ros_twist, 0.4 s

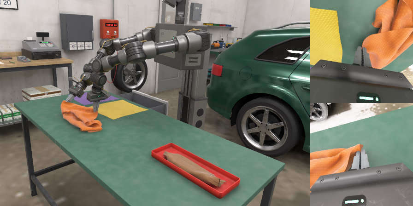R 747 -204 871, 71 21 -67, 28 -96 0, 2. L 605 -19 866, 6 -18 -98, 96 27 1, 3. Base. Camera 959 1384 1389, -46 -83 -31, -88 47 5

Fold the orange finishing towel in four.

right_twist: {linear: {x: 0.000, y: 0.000, z: 0.000}, angular: {x: 0.00, y: 0.00, z: 0.00}}
right_gripper: {position: 0.000}
left_twist: {linear: {x: -0.013, y: 0.010, z: 0.035}, angular: {x: 0.00, y: 0.00, z: 0.00}}
left_gripper: {position: 0.006}
cmd_vel: {linear: {x: 0.000, y: 0.000}, angular: {z: 0.000}}
